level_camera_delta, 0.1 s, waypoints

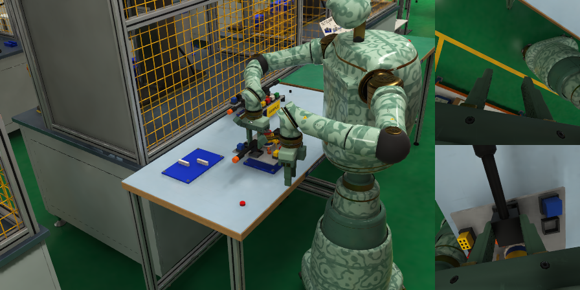R 87 862 1542, 0 100 0, -79 0 62, 35. L 172 780 1168, 0 100 0, 38 0 92, 43. Base. Camera 990, -3 49 87, 100 7 0

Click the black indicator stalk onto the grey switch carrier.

R501512501499499496465 L500500501 B500500501
